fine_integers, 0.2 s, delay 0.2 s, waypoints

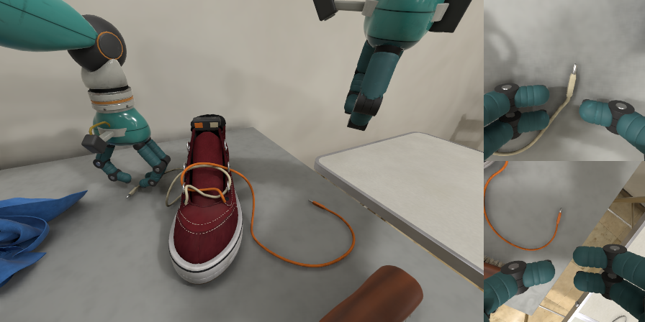R 424 -217 967, 18 -2 -98, 76 -63 15, 14, tips 0 -16 129, 12 15 131, -12 15 130. L 568 109 814, -1 0 -100, 28 96 0, 23, tips 0 21 129, 12 -20 130, -12 -19 130. Base. Head -12 30. Camera 197 -19 1059, 85 -18 -50, -21 -98 0
42381,-21710,96731,27484,12995,2322,1395,0,-1623,12940,1151,1490,13064,-1152,1474,13037,56771,10865,81408,-4497,-31024,3,2312,0,2061,12902,1151,-1974,13046,-1152,-1947,13044,0,0,0,-2091,5262

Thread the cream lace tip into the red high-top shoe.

42359,-21743,96715,27468,13021,2318,1266,0,-1615,12942,1151,1472,13055,-1152,1412,13017,57050,11214,80408,-4373,-30986,-15,2326,0,2021,12906,1151,-1986,13038,-1152,-1909,12983,-2,-1,-2,-2090,5264
